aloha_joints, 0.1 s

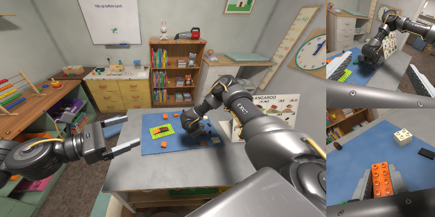R joints 91 33 -143 106 -75 -60 45, 547 -470 809, 60 -57 -56, -69 -72 0, 33. L joints 62 36 -51 142 -39 -16 -82, 379 -21 1133, 14 -98 -13, -99 -15 7, 110. Torso joints 697. Base. Camera 129 -33 1408, 71 -30 -64, -39 -92 0
[1.074, 0.620, -0.894, 2.483, -0.677, -0.284, -1.431, 1.00, 1.596, 0.568, -2.497, 1.843, -1.310, -1.049, 0.782, 0.30, 0.697, 0.000, 0.000, 0.000]

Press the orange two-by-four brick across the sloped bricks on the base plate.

[1.074, 0.620, -0.894, 2.483, -0.677, -0.284, -1.431, 1.00, 1.596, 0.567, -2.497, 1.843, -1.310, -1.049, 0.782, 0.18, 0.697, 0.000, 0.000, 0.000]
